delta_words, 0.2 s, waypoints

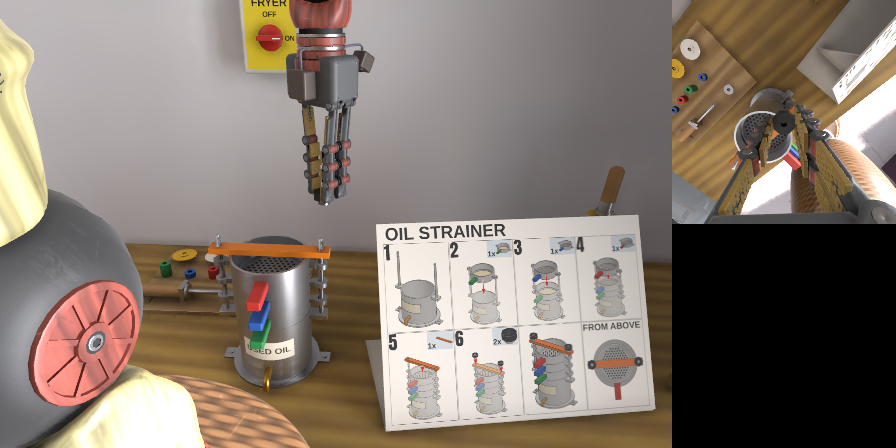R -17 220 586, 1 100 1, 73 0 -69, 27. Camera 1301, 0 44 90, 100 0 0

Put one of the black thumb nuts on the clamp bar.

R left 11 down 13 near 32 tipnear 1 ccw 9 close 27
